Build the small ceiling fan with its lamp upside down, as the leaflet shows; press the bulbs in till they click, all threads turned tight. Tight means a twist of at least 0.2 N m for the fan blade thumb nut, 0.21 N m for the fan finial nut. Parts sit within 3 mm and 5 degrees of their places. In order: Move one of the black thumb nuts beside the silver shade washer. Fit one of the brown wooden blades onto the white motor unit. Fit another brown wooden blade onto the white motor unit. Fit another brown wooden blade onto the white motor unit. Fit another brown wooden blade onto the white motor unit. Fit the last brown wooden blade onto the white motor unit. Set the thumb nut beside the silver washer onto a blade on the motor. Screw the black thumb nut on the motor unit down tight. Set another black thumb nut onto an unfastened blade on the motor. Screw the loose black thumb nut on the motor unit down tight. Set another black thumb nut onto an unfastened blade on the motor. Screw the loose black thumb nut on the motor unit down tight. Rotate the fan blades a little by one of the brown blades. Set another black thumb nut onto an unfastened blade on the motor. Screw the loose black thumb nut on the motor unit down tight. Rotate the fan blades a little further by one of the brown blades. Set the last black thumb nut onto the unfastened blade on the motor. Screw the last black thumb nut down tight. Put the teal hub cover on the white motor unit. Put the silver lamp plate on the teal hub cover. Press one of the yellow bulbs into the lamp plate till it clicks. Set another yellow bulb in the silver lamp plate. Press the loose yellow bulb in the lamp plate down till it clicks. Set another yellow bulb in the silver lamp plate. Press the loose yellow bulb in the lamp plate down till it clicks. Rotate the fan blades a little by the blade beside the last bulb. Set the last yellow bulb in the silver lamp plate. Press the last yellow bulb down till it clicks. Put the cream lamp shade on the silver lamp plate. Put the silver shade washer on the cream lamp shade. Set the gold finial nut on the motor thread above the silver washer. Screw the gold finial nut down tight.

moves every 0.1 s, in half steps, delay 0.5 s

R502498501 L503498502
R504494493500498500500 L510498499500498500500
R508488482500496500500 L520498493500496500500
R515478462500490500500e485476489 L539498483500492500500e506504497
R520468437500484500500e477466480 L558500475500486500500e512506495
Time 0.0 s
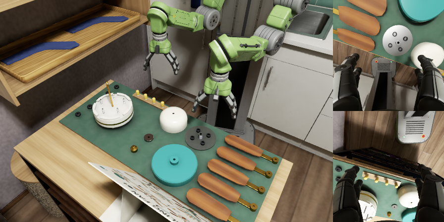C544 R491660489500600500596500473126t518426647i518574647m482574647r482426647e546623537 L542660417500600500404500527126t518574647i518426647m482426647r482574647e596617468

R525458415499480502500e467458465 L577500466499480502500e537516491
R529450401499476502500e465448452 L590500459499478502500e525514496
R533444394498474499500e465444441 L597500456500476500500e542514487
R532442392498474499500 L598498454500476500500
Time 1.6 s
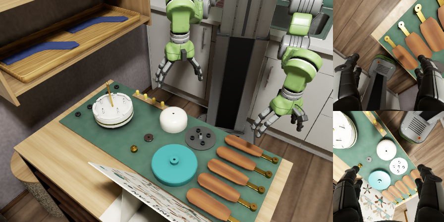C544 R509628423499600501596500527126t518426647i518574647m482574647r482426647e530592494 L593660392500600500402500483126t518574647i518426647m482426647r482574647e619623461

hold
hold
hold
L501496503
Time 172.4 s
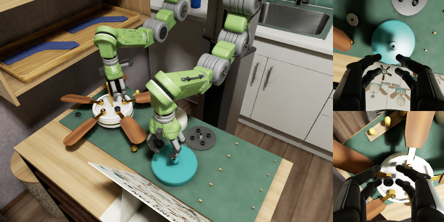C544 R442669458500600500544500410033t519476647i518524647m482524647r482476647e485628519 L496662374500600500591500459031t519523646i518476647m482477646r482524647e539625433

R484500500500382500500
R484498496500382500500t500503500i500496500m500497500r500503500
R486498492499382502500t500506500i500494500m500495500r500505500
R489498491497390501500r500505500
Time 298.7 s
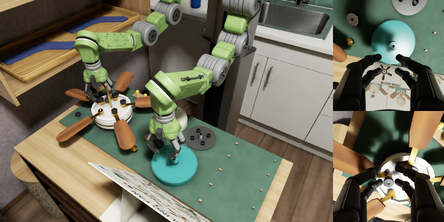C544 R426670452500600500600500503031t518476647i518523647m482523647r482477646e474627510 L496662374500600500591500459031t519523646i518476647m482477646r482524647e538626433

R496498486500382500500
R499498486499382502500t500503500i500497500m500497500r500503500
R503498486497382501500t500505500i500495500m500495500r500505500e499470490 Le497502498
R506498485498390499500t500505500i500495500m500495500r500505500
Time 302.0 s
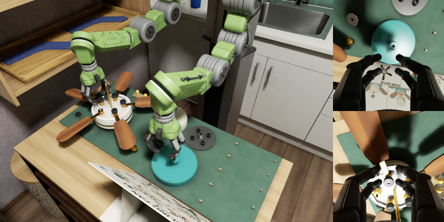C544 R422670451500600500566500576032t518476646i518524647m482524646r482476647e472622509 L496662374500600500591500459031t519523646i518476647m482477646r482524647e538626433

R507498492499428502500t500505500i500494500m500495500r500505500
R503498499497476501500t500501500i500498500m500499500r500501500
R499498511498538499500t500507498i500489496m500488496r500512496
R495498518500590500500t500516493i500475488m500473488r500526488
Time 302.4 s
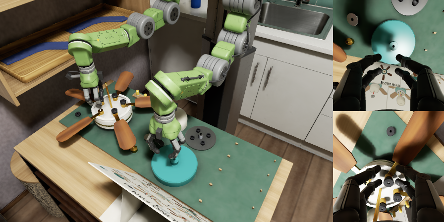C544 R421670447500600501483499599030t518477646i518523647m482523646r482477647e471616506 L496662374500600500591500459031t519523646i518476647m482477646r482524647e538626433

R495500520500614500500t500526486i500464477m500461477r500539477
R500498521500618500500i500472482m500462478r500539477
R504498521500618500500t500511494i500484491m500468483r500532482
R508496518500618500500t500504498i500494497m500477490r500524489
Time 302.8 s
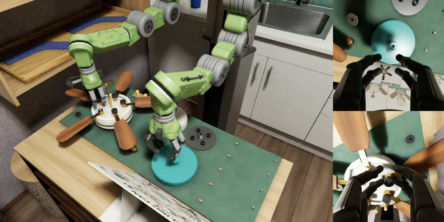C544 R422670445500600500447500585019t518482646i518517647m482521647r482481647e471614505 L496662374500600500591500459031t519523646i518476647m482477646r482524647e538626433

R512496516500618500500t500497501i500503502m500486495r500514495
R514498515500618500500t500490503i500513505m500496499r500504499
R516498512500618500500t500490503i500513505m500498499r500503499
R517498507500612500500t500493502r500503499
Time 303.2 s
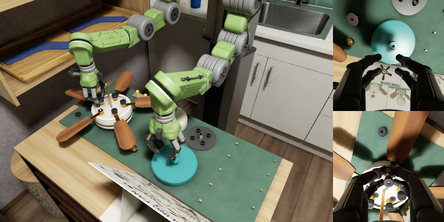C544 R421670449500600500527500596000t518492642i518502640m482517645r482483646e471618507 L496662374500600500591500459031t519523646i518476647m482477646r482524647e538626433

R513500505498574499500t500496501i500507501m500499499r500501499
R505500503499524497500t500496501i500508501m500502500r500497500
R495498501501460498500t500494501i500509501m500505500r500495500
R487498499500410500500m500505501r500495500
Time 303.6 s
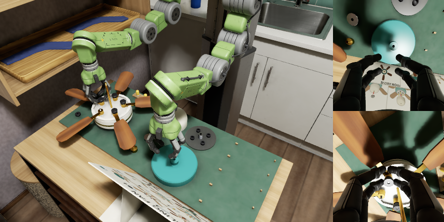C544 R424670452499600500591501541007t518485644i518509643m482518646r482482646e473624509 L496662374500600500591500459031t519523646i518476647m482477646r482524647e538626433

R486498497500386500500t500498500i500504501
R485498494500382500500i500501500
R487498490499382502500
R491498488499382502500
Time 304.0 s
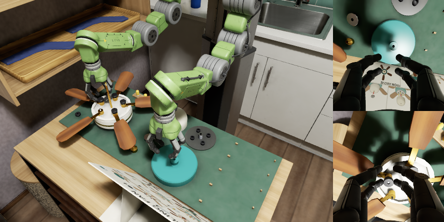C544 R426670452500600500600500503024t518479646i518519646m482520646r482480646e474627510 L496662374500600500591500459031t519523646i518476647m482477646r482524647e538626433

R496498486500382500500
R500496484500382500500t500502500i500498500m500497500r500502500
R504498484499384502500t500504500i500496500m500495500r500505500
R505498487497390501500m500495500
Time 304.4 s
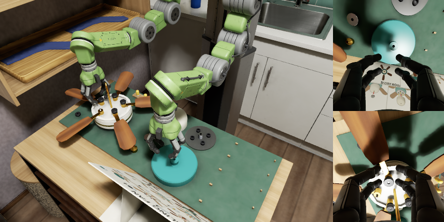C544 R422670451500600500565500576032t518476646i518524646m482524647r482476646e472622509 L496662374500600500591500459031t519523646i518476647m482477646r482524647e538626433

R506500494500426500500t500504500i500496500m500495500r500505500
R504498500500476500500t500504500i500496500m500500499r500505500
R498498508500540500500t500504500i500496500e498496503 Le497502498
R496498516498590499500t500505498i500491497m500488496r500510496e496506507
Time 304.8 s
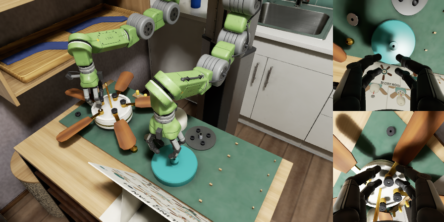C544 R421669447500600501483499599030t518477646i518523646m482523647r482477646e470617506 L496662374500600500591500459031t519523646i518476647m482477646r482524647e538626433

R495498520500614500500t500514494i500478490m500472489r500524489e499516511
R499500522500618500500t500523487i500467480m500460478r500537478
R504498521500618500500t500521488i500470481m500459475r500540475
R508498518500618500500t500513493i500482490m500464480r500535480
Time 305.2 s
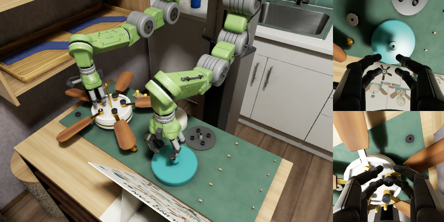C544 R422670445500600500447500585020t518482646i518518646m482521647r482481647e471614505 L496662374500600500591500459031t519523646i518476647m482477646r482524647e538626433

R512498516500618500500t500506497i500492496m500472487r500527487
R514498515500618500500t500499500i500501501m500481493r500518493
R517498510500618500500t500492502i500510504m500491497r500509497
R517498507500610500500t500489503i500515505m500496499r500503499
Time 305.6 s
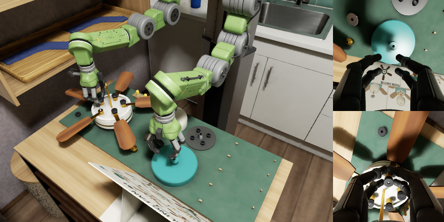C544 R421670449500600500516500599000t518492642i518503640m482517646r482483646e471617507 L496662374500600500591500459031t519523646i518476647m482477646r482524647e538626433

R511498504500574500500t500490503i500515505m500498499r500501499
R505498503501526498500t500492502i500512503m500503500r500498500
R495498501501462498500t500493502i500509502m500506500r500495500
R487500499500410500500i500506501
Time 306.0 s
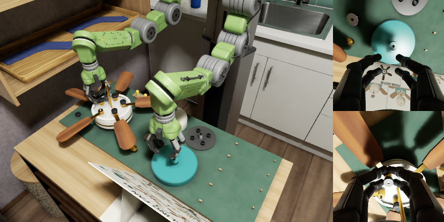C544 R424670452500600500591500541000t518491642i518504640m482517646r482482646e473623510 L496662374500600500591500459031t519523646i518476647m482477646r482524647e538626433

R484498496500386500500
R485498494500382500500
R489498491500382500500t500501500
R493498489499382502500
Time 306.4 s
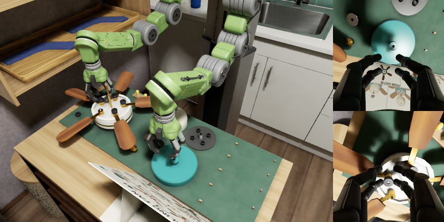C544 R426670452500600500600500503025t518479646i518520646m482519646r482480646e474626510 L496662374500600500591500459031t519523646i518476647m482477646r482524647e538626433

R496498486497382501500
R499498486498382499500t500503500i500497500m500498500r500502500
R502498485500382500500t500506500i500495500m500496500r500505500
R505498487499390502500m500496500
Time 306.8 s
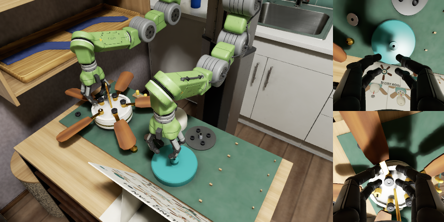C544 R422670451500600501566499575033t518475647i518524647m482524646r482476646e472621509 L496662374500600500591500459031t519523646i518476647m482477646r482524647e538626433

R507498492499426502500t500505500i500495500m500496500r500505500
R503498499500474500500i500496500m500496500r500504500
R499500509500540500500t500503499i500496499m500496499r500504499
R495500518500592500500t500511495i500484493m500483493r500516493
